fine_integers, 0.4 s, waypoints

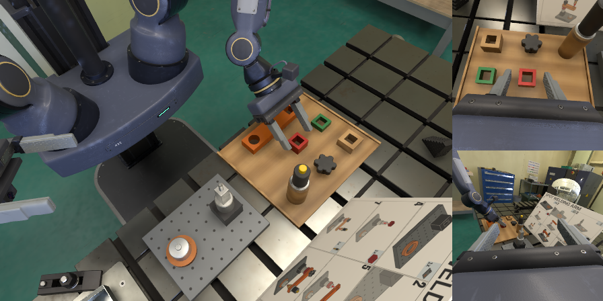R 373 -175 285, 56 83 -7, 81 -52 27, 110. L 474 224 46, 71 0 -71, 0 -100 0, 60. Camera 691 -108 625, -44 29 -85, 67 74 -10
37332,-17491,28526,-16265,-11747,-17513,11000,47404,22448,4621,29030,31,12000,5970

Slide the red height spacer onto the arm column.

37252,-17555,28512,-16249,-11754,-17528,11000,48114,22342,2621,29056,179,12054,4670
